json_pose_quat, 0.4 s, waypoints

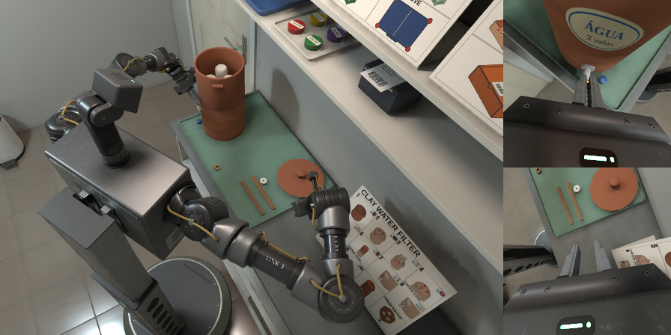R 367 -412 258, 30 40 -87, 80 -59 0, 26. L 685 300 95, 3 -64 -77, -100 -4 0, 4. Base. Camera -237 -600 1317, 49 32 -81, 55 -83 1
{"right": {"position": [0.367, -0.412, 0.258], "rotation": [0.116, -0.862, -0.436, -0.231], "gripper": 0.026}, "left": {"position": [0.685, 0.300, 0.095], "rotation": [0.236, 0.677, -0.651, 0.248], "gripper": 0.004}, "base": [0.000, 0.000, 0.000]}

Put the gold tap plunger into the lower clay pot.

{"left": {"position": [0.685, 0.300, 0.088], "gripper": 0.000}}
